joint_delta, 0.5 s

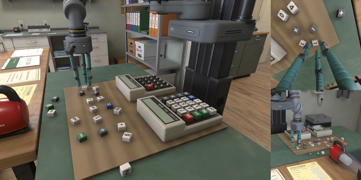R joints 35 -41 57 93 -8 33 75, 593 -48 41, 1 1 -100, 98 21 1, 37. Torso joints 880. Camera 663 676 328, -37 -83 -43, -91 41 0

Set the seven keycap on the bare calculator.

R499501511496503491502486
